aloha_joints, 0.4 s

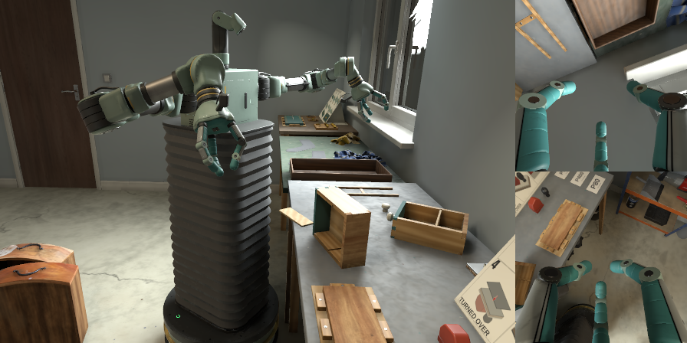R joints 73 79 -51 118 106 -120 -138, 467 -499 1133, 48 -31 -82, -80 -55 -26, 32, tips 0 -24 147, 21 12 146, -21 12 146. L joints 92 80 -73 119 104 -115 24, 469 501 1129, 48 31 -82, -64 76 -9, 85, tips 0 51 147, 43 -25 147, -44 -26 146. Torso joints 408. Base. Camera 963 -1058 1365, -55 77 -31, 81 59 1
[1.601, 1.399, -1.277, 2.079, 1.815, -2.006, 0.420, 0.60, 0.000, 0.051, 0.147, 0.043, -0.025, 0.147, -0.044, -0.026, 0.146, 1.274, 1.384, -0.896, 2.065, 1.843, -2.099, -2.409, 0.23, 0.000, -0.024, 0.147, 0.021, 0.012, 0.146, -0.021, 0.012, 0.146, 0.408, 0.000, 0.000, 0.000]

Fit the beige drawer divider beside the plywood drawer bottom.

[1.602, 1.401, -1.277, 2.082, 1.816, -2.008, 0.422, 0.60, 0.000, 0.050, 0.147, 0.043, -0.025, 0.147, -0.044, -0.025, 0.146, 1.274, 1.387, -0.895, 2.067, 1.845, -2.097, -2.409, 0.23, 0.000, -0.024, 0.147, 0.021, 0.012, 0.147, -0.021, 0.012, 0.147, 0.408, 0.000, -0.028, -0.194]
